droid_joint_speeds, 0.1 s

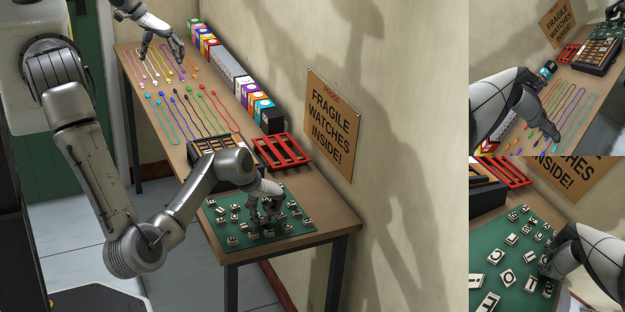R joints 9 40 -37 116 15 -71 44, 534 -257 27, -7 0 -100, 99 10 -7, 10, tips 15 32 134, 16 68 135, 7 47 74, -11 44 65. L joints 12 105 -32 127 -101 28 -162, 425 359 238, 0 0 -100, -91 42 0, 104, tips 9 10 133, 25 -112 135, 6 -113 135, -11 -113 131. Torso joints 819. Base. Camera 38 -1388 1048, 29 78 -56, 94 -34 0

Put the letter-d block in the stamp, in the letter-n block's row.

[0.21, -0.16, -0.14, 0.44, -0.13, -0.70, 0.32, 1.00, 0.000, 0.000, 0.000, 0.000, 0.000, 0.000, 0.000, 0.000, 0.000, 0.000, 0.000, 0.000, 0.00, 0.02, 0.00, 0.00, 0.04, -0.02, -0.03, 0.00, 0.000, 0.000, 0.000, 0.000, 0.000, 0.000, 0.000, 0.000, 0.000, 0.000, 0.000, 0.000, -0.008, 0.000, 0.000, 0.00]
